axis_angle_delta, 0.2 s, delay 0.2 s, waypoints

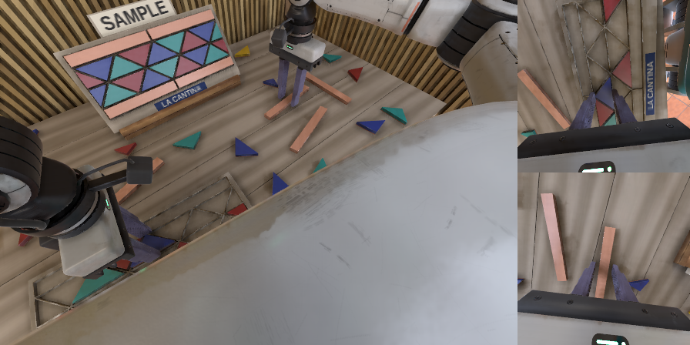R 513 -371 871, 0 0 -100, 96 26 0, 39. L 303 98 888, 0 0 -100, -100 -5 0, 40. Base. Camera 128 -35 1269, 44 -27 -86, -52 -86 0

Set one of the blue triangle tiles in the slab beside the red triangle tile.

right position: 0.1 0.1 0.0; gripper: 0.0
left rotation: -0.04 -0.10 -0.99 0.5; gripper: 5.0
base: 0.0 0.0 0.0
